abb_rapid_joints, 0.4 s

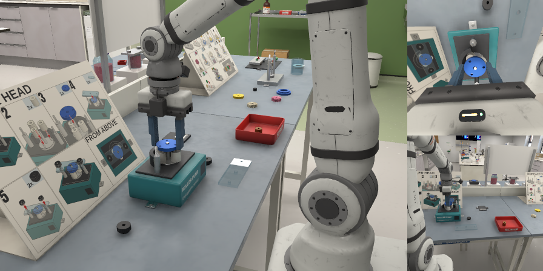R joints 17 3 120 0 57 76, 432 -113 116, 0 0 -100, -100 5 0, 51. Torso joints 391. Camera 103 647 484, 28 -88 -39, -95 -30 -1
MoveAbsJ [16.8,2.9,120.1,-0.3,57.0,76.4], vmax, fine, tool0;
g_MoveTo 50.9;
Set_torso [391.2];

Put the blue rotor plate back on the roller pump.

MoveAbsJ [16.8,3.4,120.8,-0.3,55.9,76.4], vmax, fine, tool0;
g_MoveTo 40.9;
